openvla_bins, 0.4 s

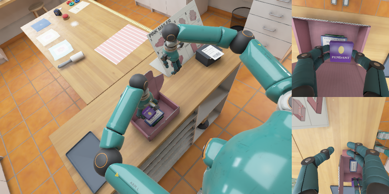R 131 -153 891, 13 48 87, 68 59 -43, 32, tips 0 -25 145, 12 25 147, -12 24 147. L 13 76 837, 18 55 81, -69 66 -30, 50, tips 0 35 145, 12 -32 146, -12 -32 147. Base. Camera 1697, -18 -54 -82

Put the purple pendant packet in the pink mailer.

128 128 128 128 128 128 65 128 128 128 128 128 128 128 128 128 149 141 173 130 132 133 72 128 128 128 128 128 128 128 128 128 128 128 128
